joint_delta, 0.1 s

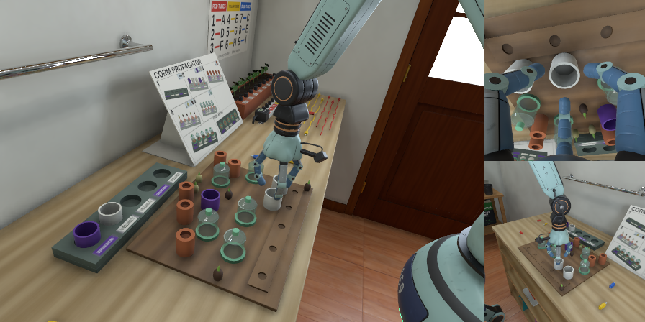R joints 22 30 119 6 25 -78, 376 -164 71, -1 0 -100, 63 78 -1, 57, tips 0 -36 146, 32 18 146, -32 19 147. Torso joints 292. Base. Camera 279 454 481, 26 -83 -49, -93 -35 11

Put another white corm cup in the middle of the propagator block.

R499525499505475496500t500500500i500500500m500500500 B500500500
